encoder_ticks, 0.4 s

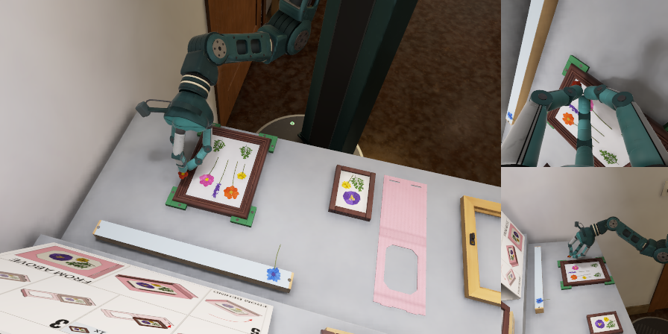R joints -9 14 102 34 -54 148, 581 164 61, 39 30 -87, -69 -53 -50, 3, tips 0 -12 152, 7 4 151, -8 4 152. Torso joints 682. Base. Camera 714 601 714, -31 -45 -84, -82 57 0
1947,2205,3209,2435,1434,3728,3,0,-12,152,7,4,151,-8,4,152,682,0,0,2048

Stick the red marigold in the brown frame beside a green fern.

1922,2067,3425,2356,1325,3810,0,0,-12,152,4,3,150,-4,3,150,682,0,0,2048
